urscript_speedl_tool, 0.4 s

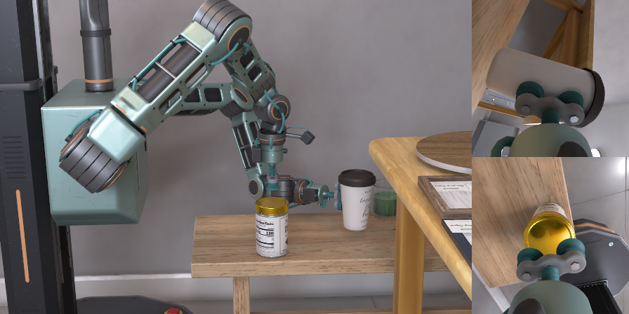R 75 560 1715, 0 100 0, 2 0 -100, 40. L 263 630 1825, 78 -9 -62, 4 -98 18, 0. Camera 1182, -1 27 96, 100 2 0

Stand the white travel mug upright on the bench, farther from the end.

speedl(in_tool([0.000, 0.000, 0.000, 0.00, 0.00, 0.00]), a=5) # right
rq_move(0) # right
speedl(in_tool([-0.116, 0.002, -0.198, 0.00, 0.00, 0.00]), a=5) # left
rq_move(255) # left
